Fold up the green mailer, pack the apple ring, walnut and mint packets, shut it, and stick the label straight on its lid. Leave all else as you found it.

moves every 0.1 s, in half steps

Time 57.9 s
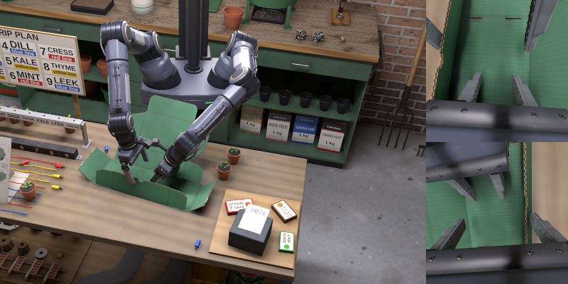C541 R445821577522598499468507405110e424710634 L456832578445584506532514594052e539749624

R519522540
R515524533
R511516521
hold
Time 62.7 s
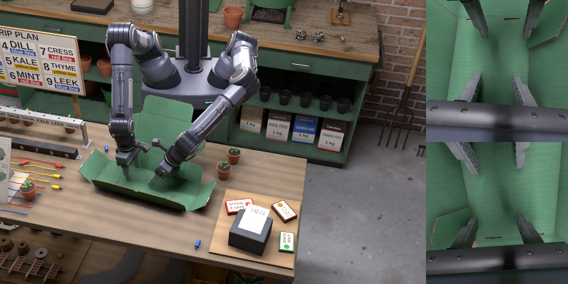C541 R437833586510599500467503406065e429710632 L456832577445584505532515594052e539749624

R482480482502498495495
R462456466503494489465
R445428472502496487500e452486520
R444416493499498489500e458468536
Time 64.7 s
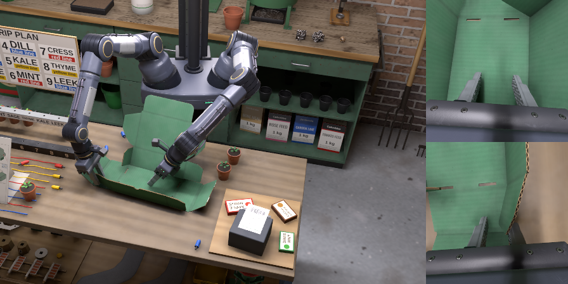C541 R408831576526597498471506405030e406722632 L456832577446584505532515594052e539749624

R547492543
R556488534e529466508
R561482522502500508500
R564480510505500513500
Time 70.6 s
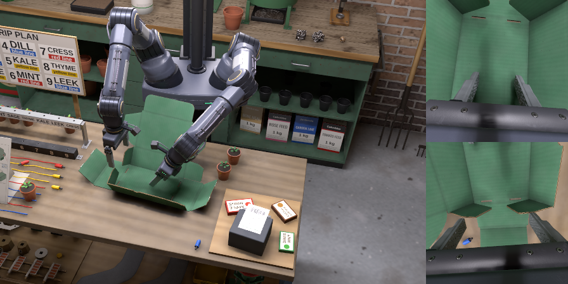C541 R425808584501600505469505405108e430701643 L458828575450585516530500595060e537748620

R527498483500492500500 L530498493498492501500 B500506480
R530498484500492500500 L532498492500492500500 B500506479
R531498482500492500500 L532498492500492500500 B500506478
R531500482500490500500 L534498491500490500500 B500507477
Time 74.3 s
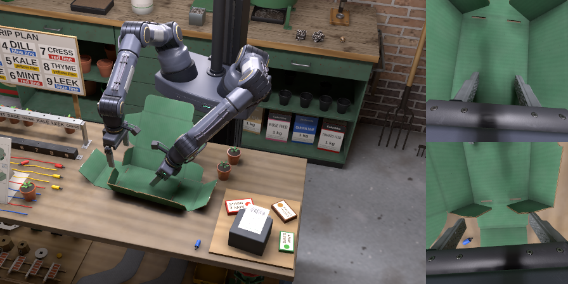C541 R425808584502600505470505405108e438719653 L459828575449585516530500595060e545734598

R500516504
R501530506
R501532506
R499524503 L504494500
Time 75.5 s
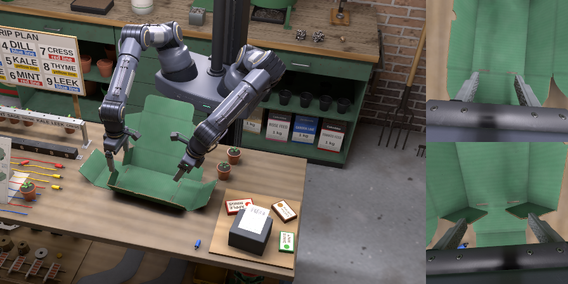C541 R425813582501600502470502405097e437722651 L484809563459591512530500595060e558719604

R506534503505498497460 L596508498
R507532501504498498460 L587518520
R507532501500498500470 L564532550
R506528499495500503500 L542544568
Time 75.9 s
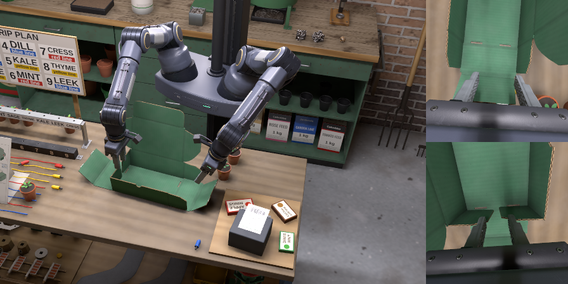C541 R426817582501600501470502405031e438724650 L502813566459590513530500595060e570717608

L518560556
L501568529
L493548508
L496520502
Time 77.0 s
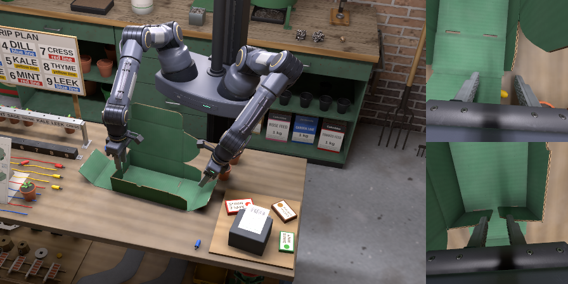C541 R427817581500600499470499405031e438723651 L504825574460591513530500595060e571721607

hold
L496498502
hold
hold
R499520503490500503496 L479512495
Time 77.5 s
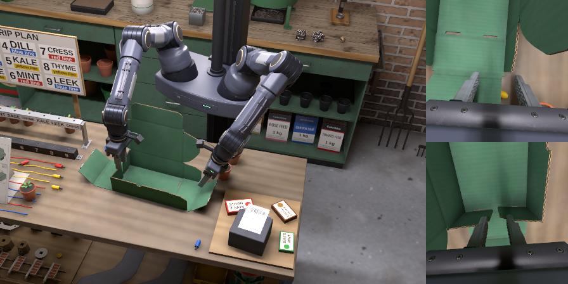C541 R427817581500600499470499405031e438723651 L503825574460591513530500595060e571720606

R498522501480498506500 L459526485
R497520504485498506500 L450528470
L452520455
R497520508502500499500 L450510456502500499500
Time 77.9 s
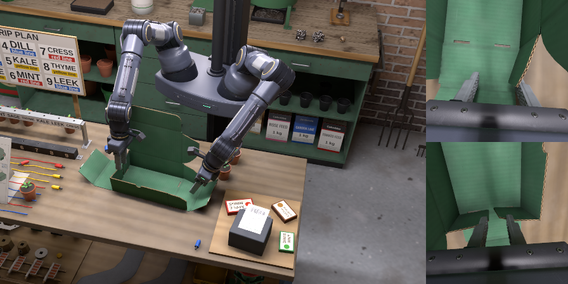C541 R427817580496599488471487405031e439718653 L495830568460591513530500595060e563727601

L440504468503502496500
L432500481504502491500
R499516507 L429496494502502487515
L429496506500502482500
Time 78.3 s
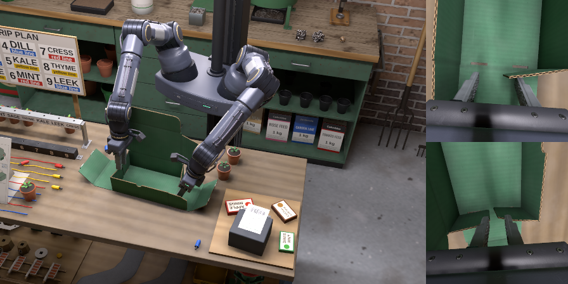C541 R427818580497599488471487405026e438718653 L482830563465592516531495595060e550733598

L431498518498502479500
L436500533498502479500
L449500540497500481500
L473500530498500488500
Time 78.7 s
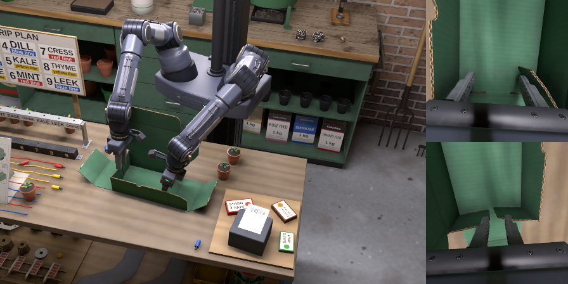C541 R427818580497599488471487405026e439718653 L469830568479597515532492594075e533731601

L488500515
hold
hold
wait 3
L499500503
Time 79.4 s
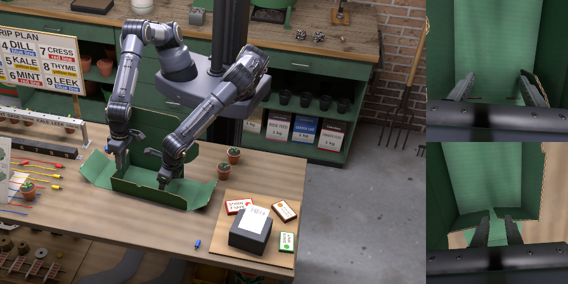C541 R427818580497599488471487405026e438718653 L468830570481597515532491594075e531731601

hold
hold
L501500502
L506480490500500500460
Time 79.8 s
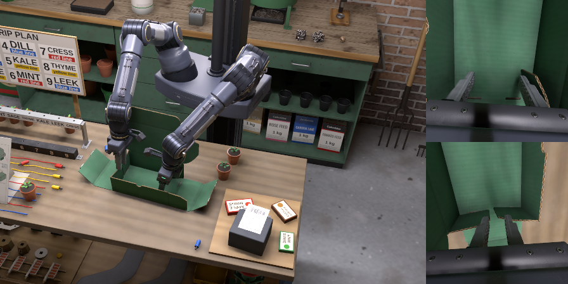C541 R427818580497599488471487405026e438718653 L468830570481597515532491594075e531731601

L516446469499500503460
L528416458498498505460
L541402461498498505460
L554420465500500504460
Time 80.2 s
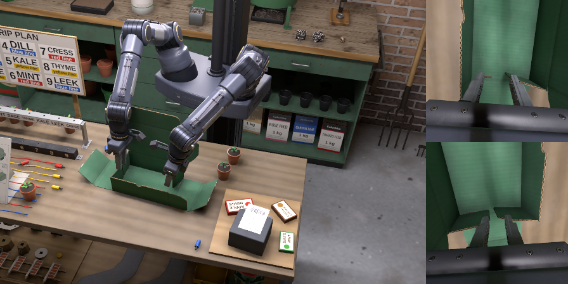C541 R427818580497599488471487405026e438718653 L475814562478597514531493595036e537725602

L570448452499500503460
L582480441500500500465
L586494431
L568514426496500502500
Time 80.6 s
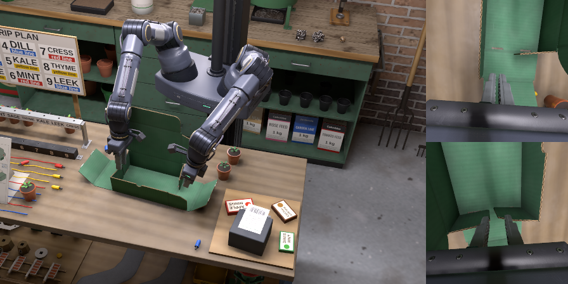C541 R427818580497599488471487405026e438718653 L491810549477596514531493595000e546725602

L538536417490498503500
L510562425488496502500
L491584448489496501500
L476582483
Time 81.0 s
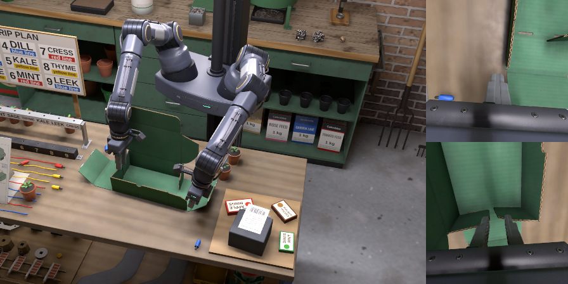C541 R427818580497599488471487405026e438718653 L493823536475597507530500596000e543738597

L461560511
L459532537500500500500
L478514557506502499500
L489504566510504497500
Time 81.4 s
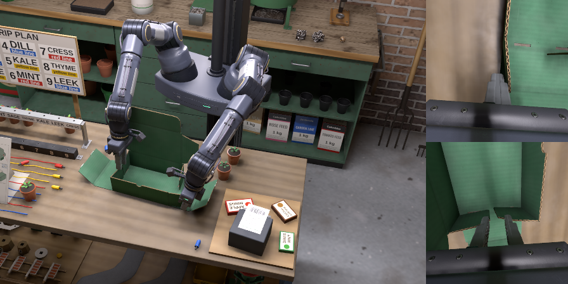C541 R427818580497599488471487405025e439718653 L487830543476597510530498595000e541741597

L484500569511502494500
L467500567506502495500
L454500558501502493500
L445498547498500492500
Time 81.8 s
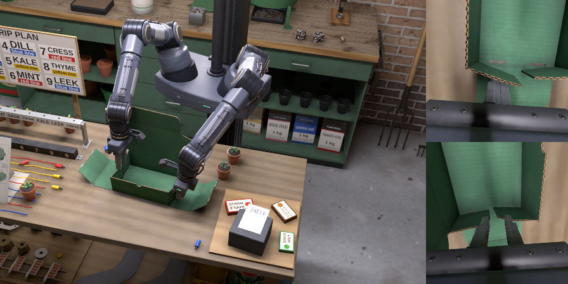C541 R427818580497599488471487405025e438718653 L480830556480597513531494595000e539735599

L437498535497500490500
L434500521498500488500
L429500507496500484500
L444498500494500485500
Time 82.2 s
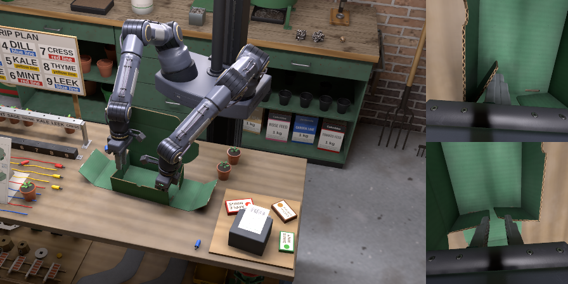C541 R427818580497599488471487405026e438718653 L467830559490599511530493595000e525736601

L470498500
hold
L503498501500500500500
hold
hold
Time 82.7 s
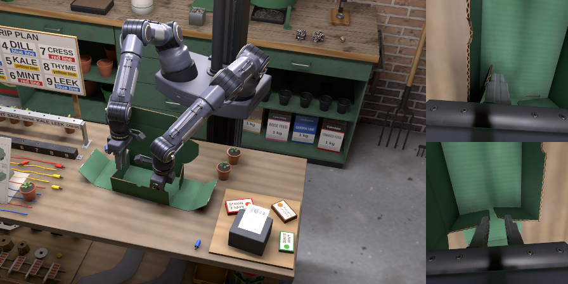C541 R427818580497599488471487405026e439718653 L465830559492599510530493595000e520737602

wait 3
L499500498
hold
hold
L501498502
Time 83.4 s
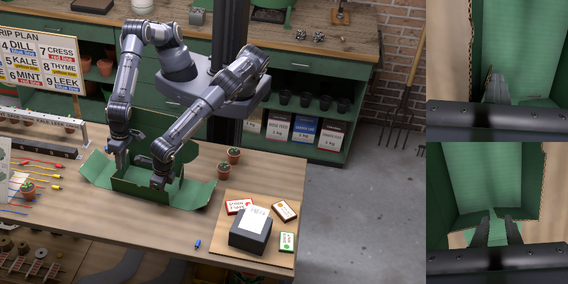C541 R427818580497599488471487405026e438718653 L465830559492599510530493595000e520738602

hold
hold
hold
L514460518502500504500
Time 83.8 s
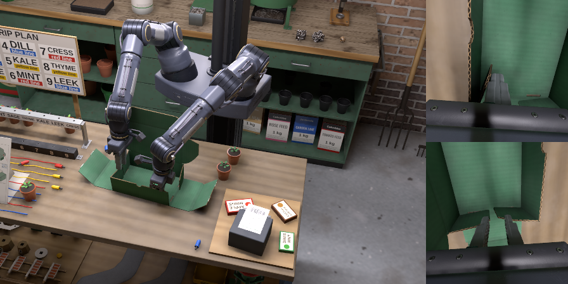C541 R427818580497599488471487405026e438718653 L465830559492599510530493595000e520737602

L527420531503500510500
L540396524503498510500
L541408510504494507500e559440510
L539434498504482500500
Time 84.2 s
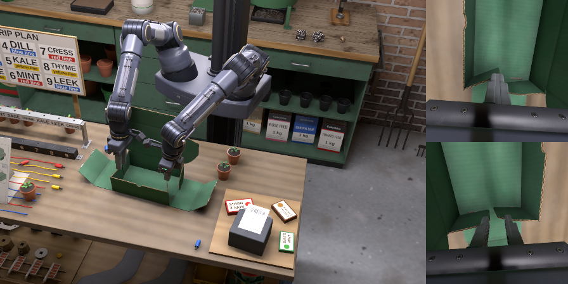C541 R427818580497599487471487405026e438718653 L472813563486598511529493595000e532722605

L537462492506470495500
L538482491507462492500
L541488488507460492500
L545490488507460492500
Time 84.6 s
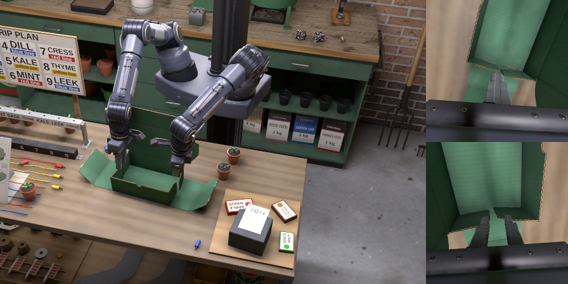C541 R427818580497599488471487405026e438718653 L480807560488598512505488599000e536718606

L544490486507462492500
L544492489507462492500
L544492489505462493500
L544490489505462493500
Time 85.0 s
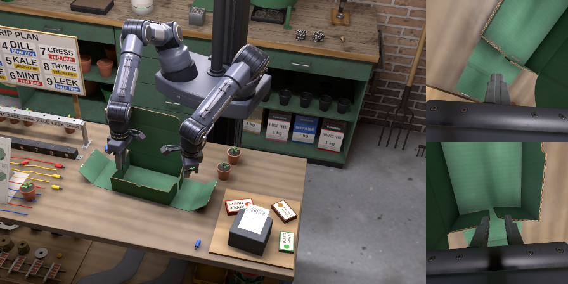C541 R427818580497599488471487405026e438718653 L489806557490598514476484596000e539716606

L544492489505462493500
L545496490507460492500
L543500496507460492500
L543506500507462492500
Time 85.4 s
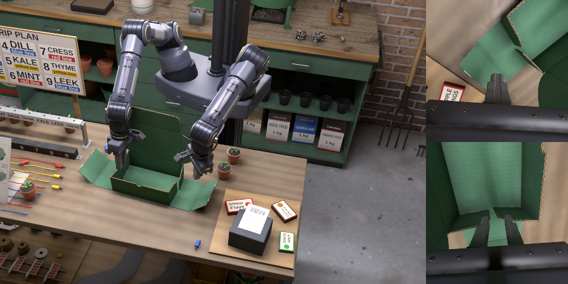C541 R427818580497599488471487405026e438718653 L499805555491598515450482584000e542715607

L540510504505462493500
L544514506507462492500
L541516510507462492500
L542518512507460492500
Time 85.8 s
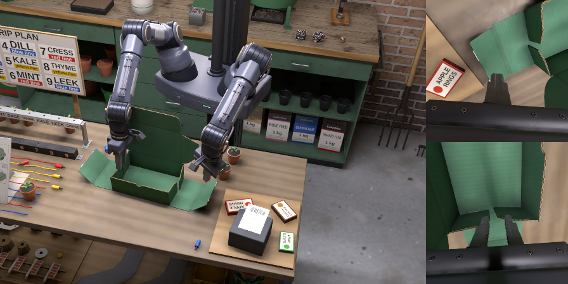C541 R427818580497599488471487405026e438718653 L508808556492598518428482567000e545714607

L540518511505462493500
L541520510505462493500
L538522512507462492500
L534528509505464493500
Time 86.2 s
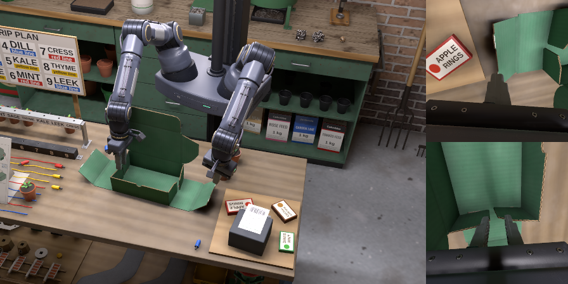C541 R427818580497599488471487405026e438718653 L516812558492598520411484543000e547713608

L525538509507470496500
L515560508506482503500
L504578507506492511500
L492578506503498514500
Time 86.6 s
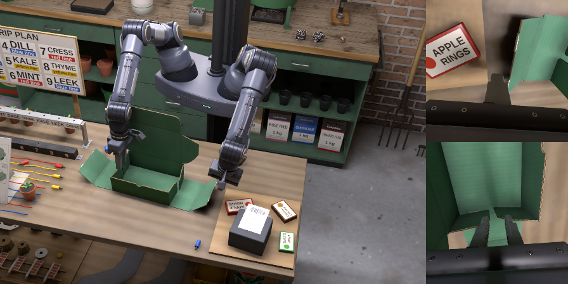C541 R427818580497599488471487405026e438718653 L520824559487597523406481529000e549719604

L489566506503500514500
L491536505
L496514502
hold
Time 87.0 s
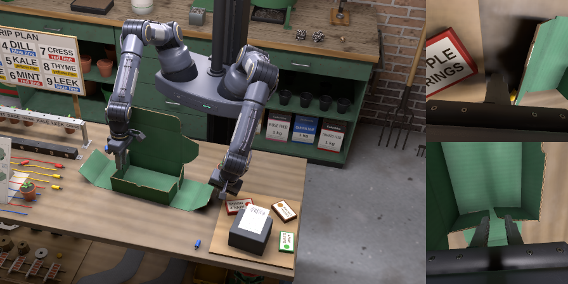C541 R427818580497599488471487405026e438718653 L518833560481595524408474528000e551726601

hold
L491496505505502506500
L479494507512504514500
L467494510516504521500
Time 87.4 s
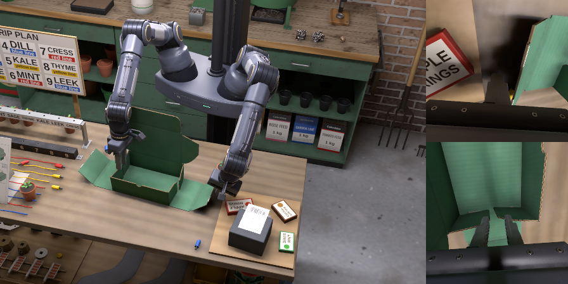C541 R427818580497599488471487405026e438718653 L516833560477593528409469529000e552728600

L460494514516504523500
L458492515516504523500
L462490513516504521500
L472480510511502512500
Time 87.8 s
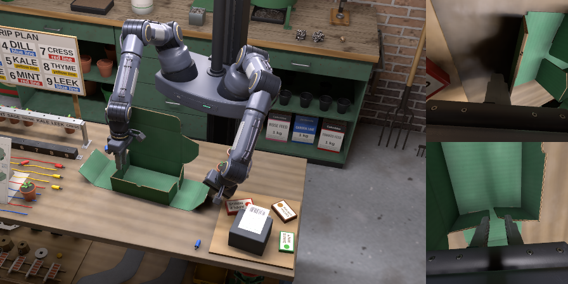C541 R427818580497599488471487405026e438718653 L509831562464585539416452527000e554735598

L480472508506502503500
L481460507504502500500
L477456508504502498500
L472458510504502498500
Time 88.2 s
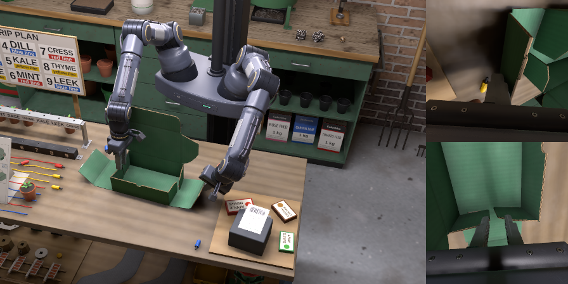C541 R427818580497599488471487405026e438718653 L505825564463582543417450526000e552733598

L464462512504504498520
L465468511504504500500
L469476509504502500540
L470484511505502502540
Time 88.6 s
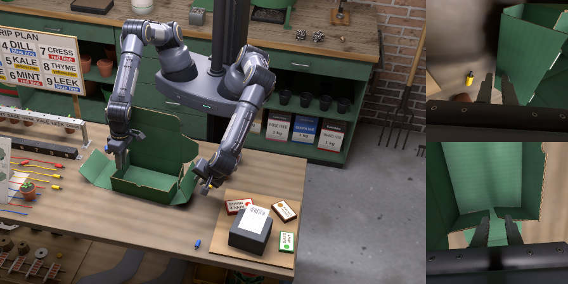C541 R427818580497599488471487405026e438718653 L499818566465582546417450526022e548730599

L472490510505502502538
L481496507
L493500504501500502500
hold
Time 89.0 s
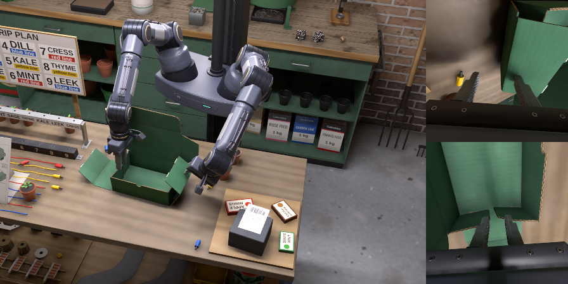C541 R427818580497599488471487405026e439718653 L495817567465580549418448526060e546731599

hold
hold
L472498510502500504504
L447496519505502506500
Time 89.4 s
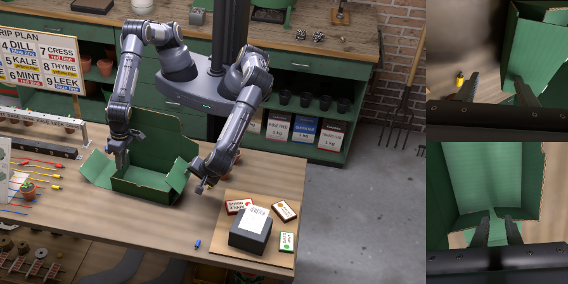C541 R427818580497599488471487405026e438718653 L494817567464579549419447525060e546732599

L431496523506502508500
L431498523505502506495
L439502521505504493500
L448504518504508478500
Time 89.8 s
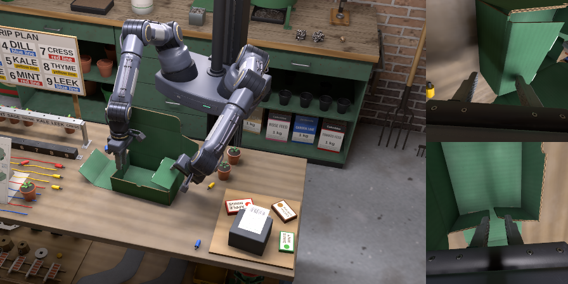C541 R427818580497599488471487405026e438718653 L481816571463576554421444524064e539735598

L466510513500506466500
L486514507497504463486
L499516503496502462500
L499518503496502462490
